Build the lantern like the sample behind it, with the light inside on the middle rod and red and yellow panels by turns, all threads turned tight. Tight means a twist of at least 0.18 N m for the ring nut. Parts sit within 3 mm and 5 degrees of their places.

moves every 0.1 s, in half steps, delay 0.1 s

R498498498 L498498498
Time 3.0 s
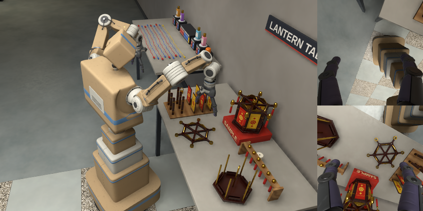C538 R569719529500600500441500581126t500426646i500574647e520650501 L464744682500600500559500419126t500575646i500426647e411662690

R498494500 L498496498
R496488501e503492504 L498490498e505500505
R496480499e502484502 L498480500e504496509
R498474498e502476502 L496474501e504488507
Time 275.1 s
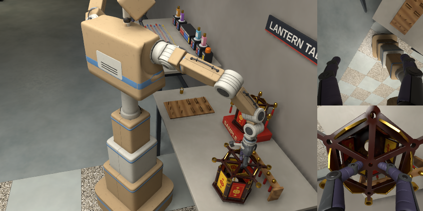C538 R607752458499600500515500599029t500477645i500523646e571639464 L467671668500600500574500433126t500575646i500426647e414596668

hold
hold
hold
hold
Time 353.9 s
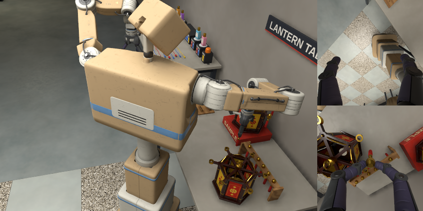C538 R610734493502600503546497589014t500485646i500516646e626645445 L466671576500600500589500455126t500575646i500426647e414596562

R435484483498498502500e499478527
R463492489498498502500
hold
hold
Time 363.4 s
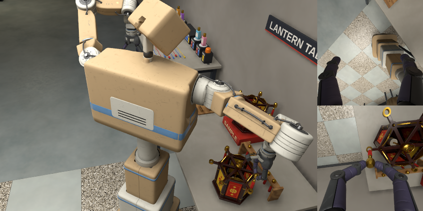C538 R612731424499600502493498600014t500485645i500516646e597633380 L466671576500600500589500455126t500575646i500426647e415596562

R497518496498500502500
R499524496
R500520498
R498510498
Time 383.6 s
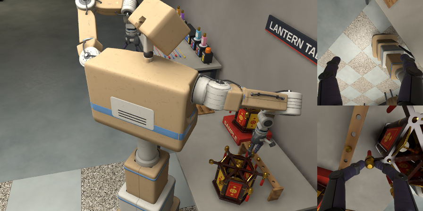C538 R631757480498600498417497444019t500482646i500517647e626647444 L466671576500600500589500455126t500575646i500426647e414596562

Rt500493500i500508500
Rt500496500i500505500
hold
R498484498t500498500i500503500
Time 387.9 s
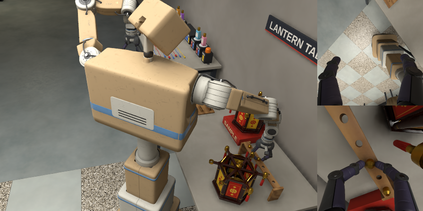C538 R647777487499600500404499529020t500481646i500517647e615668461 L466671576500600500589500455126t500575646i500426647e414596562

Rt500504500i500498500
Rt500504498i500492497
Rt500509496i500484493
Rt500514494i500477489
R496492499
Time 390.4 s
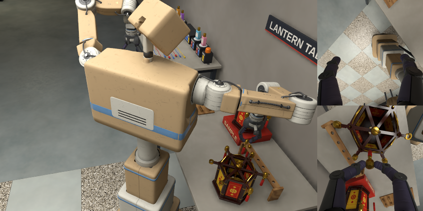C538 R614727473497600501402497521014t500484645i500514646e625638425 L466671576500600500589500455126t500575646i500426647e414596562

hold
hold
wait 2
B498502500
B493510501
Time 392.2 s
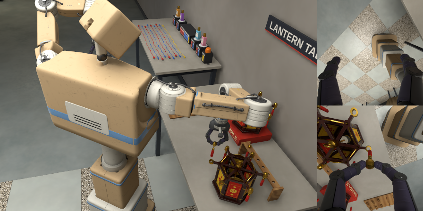C538 R572727468498600500402498519014t500484645i500514646e586638420 L423671569500600500590500457126t500575646i500426647e373596554

hold
hold
hold
hold
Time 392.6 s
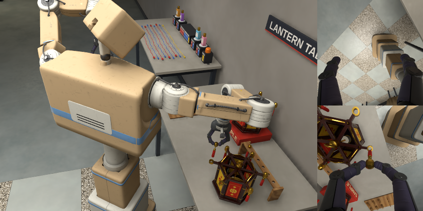C538 R574728468497600500402497519014t500484645i500514646e586638420 L425671569500600500590500457126t500575646i500426647e373596554

hold
hold
hold
R498500498
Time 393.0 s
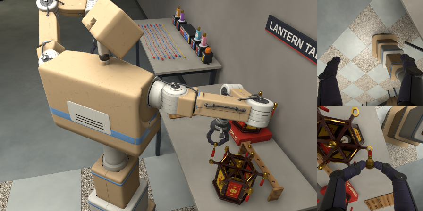C538 R574727468497600500402497519014t500484645i500514646e586638420 L424671569500600500590500457126t500575646i500426647e373596554

R493512497499500496500
R493526497499502494500
R494520499
R496506499
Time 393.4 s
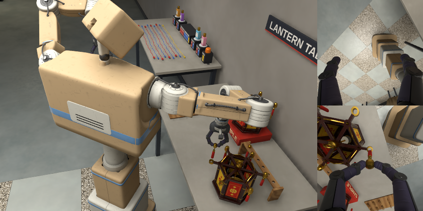C538 R573730468499600500402499520014t500484645i500514646e586639422 L424671569500600500590500457126t500575646i500426647e373596554

hold
hold
R498508498
R495518497
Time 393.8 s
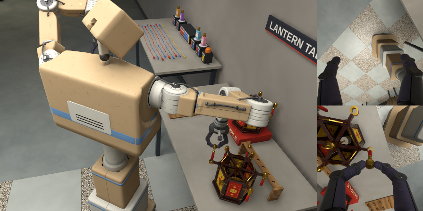C538 R573732468499600500402499520014t500484645i500514646e586640422 L424671569500600500590500456126t500575646i500426647e373596554

R495524497500500498500
R498520498
R498510500
hold
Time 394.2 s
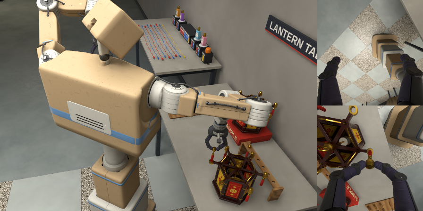C538 R573736468500600499402500520014t500484645i500514646e587641423 L424671569500600500590500457126t500575646i500426647e373596554

hold
R498514498
R498534498
R498552498
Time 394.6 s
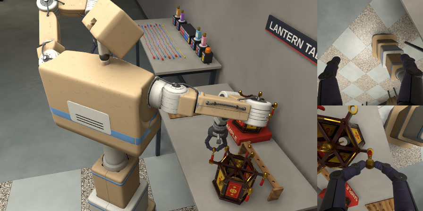C538 R573738468500600499402500520014t500484645i500514646e587642424 L424671569500600500590500456126t500575646i500426647e373596554

R498562498502500500500
R498560498
R498550498
R498536498
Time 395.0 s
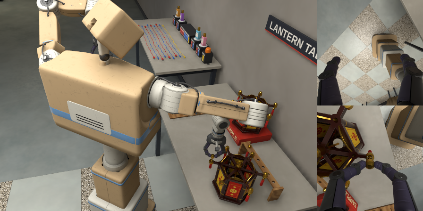C538 R573751468500600500402500520014t500484645i500514646e586647427 L424671569500600500590500457126t500575646i500426647e373596554

R498526498
R498512498
hold
hold
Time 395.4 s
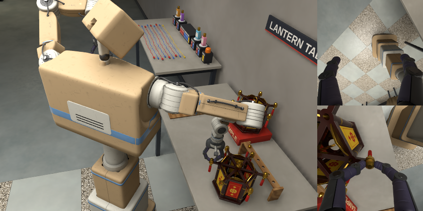C538 R573757468500600500402500520014t500484645i500514646e586650429 L424671569500600500590500457126t500575646i500426647e373596554

Rt500511496i500484494
Rt500504499i500494498
Rt500499500i500501500
R498498498t500497500i500503500
Rt500495500i500505500
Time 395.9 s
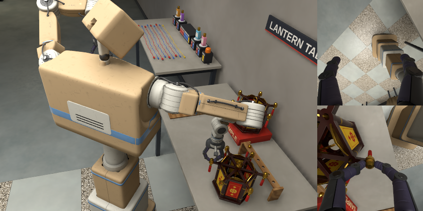C538 R573757468500600500402500520017t500483646i500516646e586650429 L424671569500600500590500457126t500575646i500426647e373596554

Rt500492500i500509500
Rt500495500i500507500
hold
R498494498t500498500i500503500
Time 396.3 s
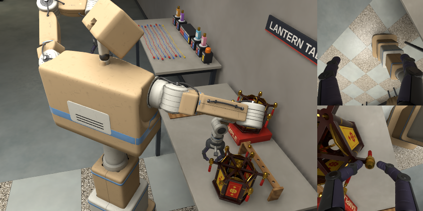C538 R573757468500600500402500520031t500475646i500523647e586650429 L424671569500600500590500457126t500575646i500426647e373596554

R498476498
R502458500500498500500i500502500
R522448506500488500500
R548450513500478500500
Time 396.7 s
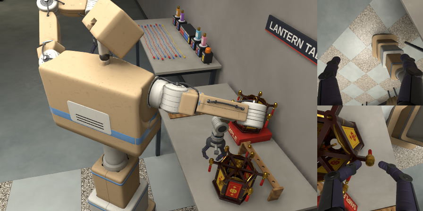C538 R574753468500600500402500520036t500473646i500526647e586648428 L424671569500600500590500457126t500575646i500426647e373596554

R573468517500472500500
R586488523500472500500e503490524
R591498524500474500500
R585498523500478500500
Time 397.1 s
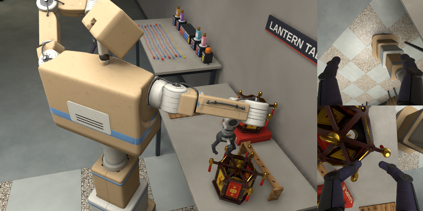C538 R587747471500600500400499502037t500473646i500526647e587644428 L424671569500600500590500457126t500575646i500426647e373596554

R566498515500482498500
R547496511500486498500
R524496505500492498500
R507496503
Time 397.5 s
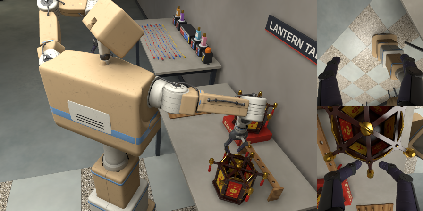C538 R602747475499600500401499488037t500473646i500526647e587645434 L424671569500600500590500456126t500575646i500426647e373596554

hold
hold
hold
B504496502
B512490505
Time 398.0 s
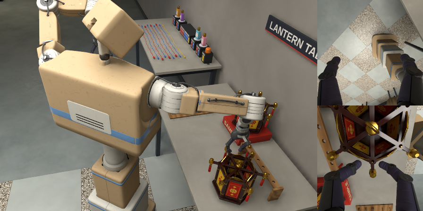C538 R604747475499600500401499487037t500473646i500526647e587645435 L424671569500600500590500457126t500575646i500426647e373596554

R500498500 B521483508
B529477511
B535473513
B539470514
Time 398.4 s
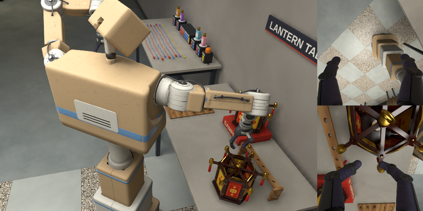C538 R612747483500600500401500485037t500473646i500526647e596645443 L430671572500600500591500458126t500575646i500426647e381596557

B541468515
B540468516
B537471514
B532475512
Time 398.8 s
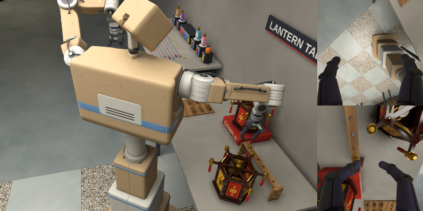C538 R630748499499600500402499481037t500473646i500526647e615645458 L445671581500600500593500462126t500575646i500426647e394596563

B525481509
B516487507
B508494503
hold
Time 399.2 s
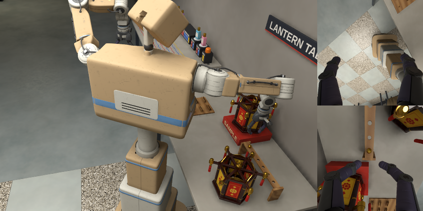C538 R641748511499600500402499478037t500473646i500526647e628645468 L454671587499600500594500465126t500575646i500426647e403596567

hold
hold
hold
hold
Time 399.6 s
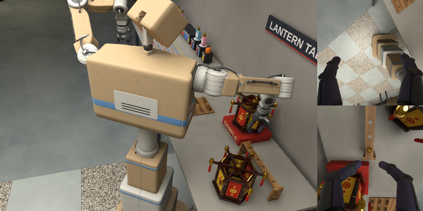C538 R641747511500600500402500478037t500473646i500526647e628645469 L453671587500600500594500465126t500575646i500426647e404596568

hold
hold
hold
R494520501
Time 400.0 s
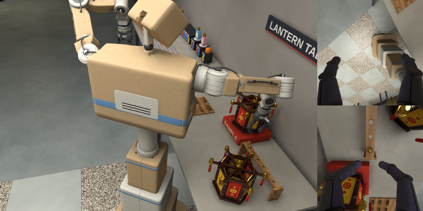C538 R641747511499600500402499478037t500473646i500526647e628645469 L454671587500600500594500465126t500575646i500426647e404596568

R495548503
R496578501
R498590500
R496588499
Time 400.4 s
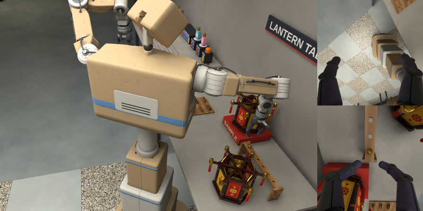C538 R641757512499600499402499478037t500473646i500526647e627650474 L454671587500600500594500465126t500575646i500426647e404596568

R496576499
R497558496502500498500
R498540498
R498520498
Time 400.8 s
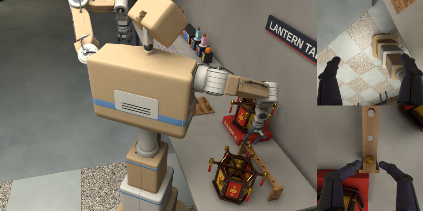C538 R641774512499600499402499478037t500473646i500527647e621662481 L454671587500600500594500465126t500575646i500426647e404596568

hold
hold
hold
hold
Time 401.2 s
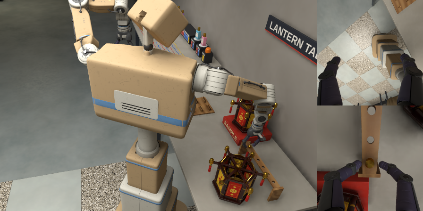C538 R641777512500600500402500478037t500473646i500527647e620664482 L454671587500600500594500465126t500575646i500426647e404596568

hold
hold
R498494498
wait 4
R497498496t500504500i500495500
hold
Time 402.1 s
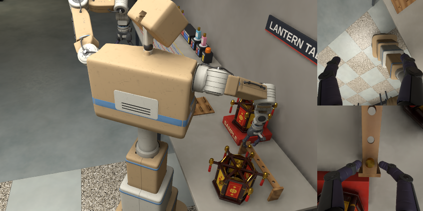C538 R641777512500600500402500478037t500473646i500526647e620664481 L454671587500600500594500465126t500575646i500426647e404596568

Rt500504500i500495500
Rt500504500i500495500
Rt500504500i500495500
Rt500504500i500495500
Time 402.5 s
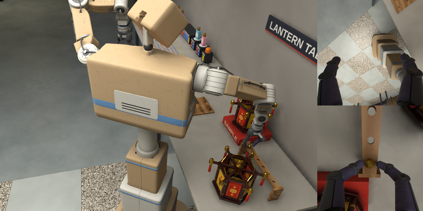C538 R641777511500600500402500478025t500479646i500520647e620664481 L454671587500600500594500465126t500575646i500426647e404596568

Rt500504500i500495500
Rt500504500i500495500
Rt500499500i500499500
Rt500505498i500492497
R498496498t500511496i500483493
Rt500515494i500478490
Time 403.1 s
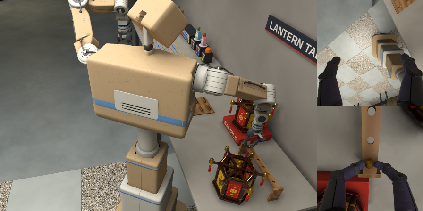C538 R641777511500600500402500478017t500482646i500515646e620664481 L454671587500600500594500465126t500575646i500426647e404596568

hold
Rt500515494i500479490
Re496512499
Re493518495
Re493520495
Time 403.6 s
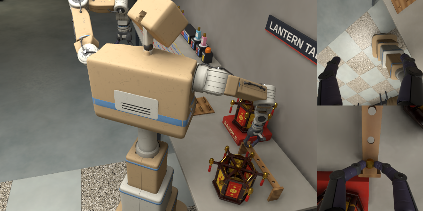C538 R641777512500600500402500478014t500484645i500515646e620665481 L454671587500600500594500465126t500575646i500426647e404596568

Re493518497
R496484499
R498462498
R498436498
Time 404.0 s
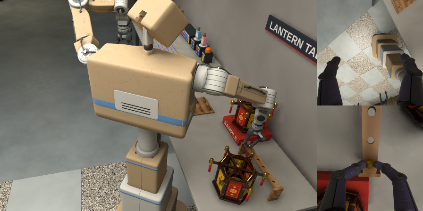C538 R641775511500600500402500478014t500484645i500515646e620667479 L454671587500600500594500465126t500575646i500426647e404596568

R498414498
R498396498
R498390498
R493390495
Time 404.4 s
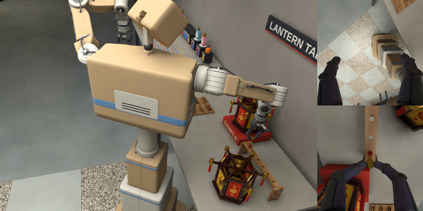C538 R641757511501600500402501478014t500484645i500515646e625657471 L454671587500600500594500465126t500575646i500426647e404596568

R487392488498498502500
R475394477
R461408461498498502500
R446420448499498504500
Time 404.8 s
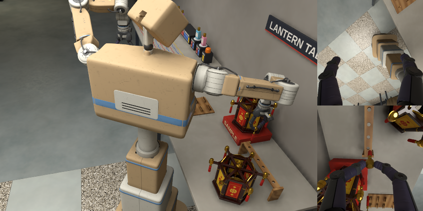C538 R638736508500600500403500477014t500484645i500515646e629646462 L454671587500600500594500465126t500575646i500426647e404596568

R438430437499498504500
R434440436499498504500
R434444436499498504500
R444456446499498504500
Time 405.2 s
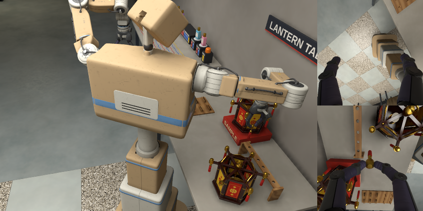C538 R626722496499600500403499475014t500484645i500515646e628638448 L454671587500600500594500465126t500575646i500426647e404596568

R461470461
R472478475
R480484484498498502500
R488490490
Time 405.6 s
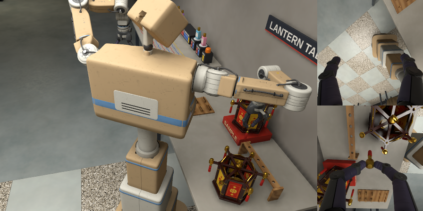C538 R619716489498600500403498474014t500484645i500515646e626634439 L454671587500600500594500465126t500575646i500426647e404596568

hold
hold
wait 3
R496498501
hold
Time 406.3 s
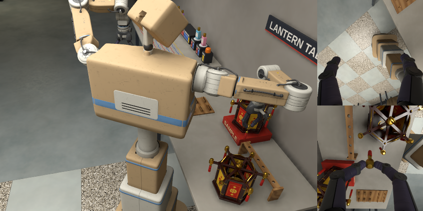C538 R618716488497600500404497474014t500484645i500515646e626634439 L454671587500600500594500465126t500575646i500426647e404596568

hold
hold
B498501498
B489506492
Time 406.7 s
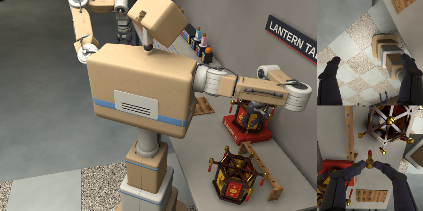C538 R618716489497600500404497474014t500484645i500515646e626634439 L454671587500600500594500465126t500575646i500426647e404596568

B476513484
B463520475
B453525468
B448528464
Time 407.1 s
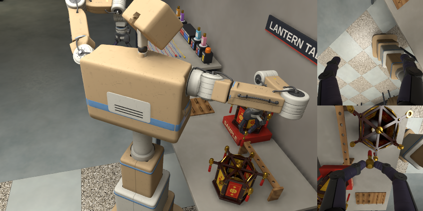C538 R609716473497600500402497479014t500484645i500515646e616634426 L450671581499600500592500460126t500575646i500426647e399596565

B447529464
B449528465
B455525469
B466519476
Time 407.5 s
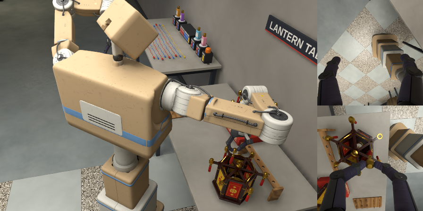C538 R588716445497600500401497489014t500484645i500515646e592634398 L441671568500600500587500451126t500575646i500426647e391596558

B479512485
hold
hold
hold
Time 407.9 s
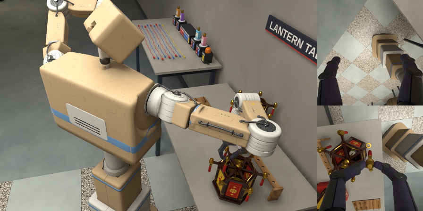C538 R580716436498600500400498493014t500484645i500515646e579634386 L437671564500600500585500448126t500575646i500426647e386596555

hold
hold
hold
hold
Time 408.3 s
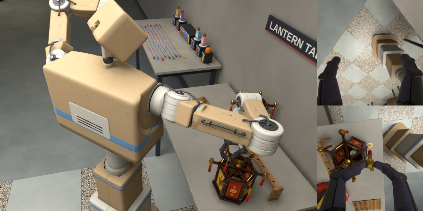C538 R581716436497600500400497493014t500484645i500515646e579634386 L439671565500600500585500448126t500575646i500426647e386596555

hold
hold
hold
R494512493499500496500
